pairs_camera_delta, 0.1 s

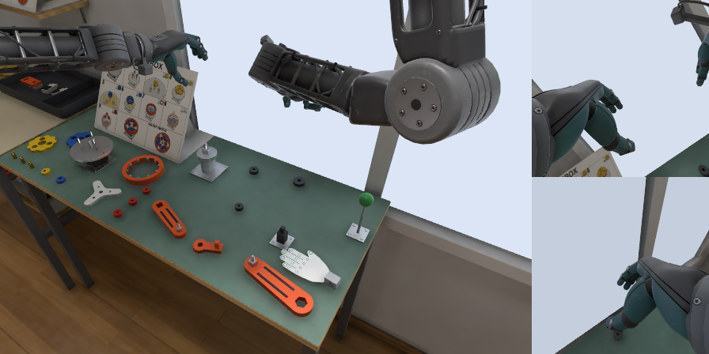R 94 -187 907, -10 25 96, 99 -7 12, 64, tips 15 7 124, 24 86 125, 6 87 125, -10 40 66. L -179 -269 891, 35 35 87, -52 84 -13, 65, tips 15 -7 125, 21 -86 126, 4 -87 125, -12 -88 122. Base. Camera 1555, 0 -75 -66

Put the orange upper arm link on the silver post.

R: position x=+0 y=+0 z=+0 rotation rx=+0.0 ry=+0.1 rz=+0.0 thumb thumb_x=+0 thumb_y=+0 thumb_z=+0 index index_x=+0 index_y=+0 index_z=+0 middle middle_x=+0 middle_y=+0 middle_z=+0 ring ring_x=+0 ring_y=+0 ring_z=+0 | L: position x=+0 y=+0 z=+0 rotation rx=-0.1 ry=+0.1 rz=+0.0 grip=+1 thumb thumb_x=+0 thumb_y=-1 thumb_z=+0 index index_x=+0 index_y=+0 index_z=-1 middle middle_x=+0 middle_y=+0 middle_z=+0 ring ring_x=+0 ring_y=+0 ring_z=+0 | base forward=+26 left=+51 turn_left=-4.3
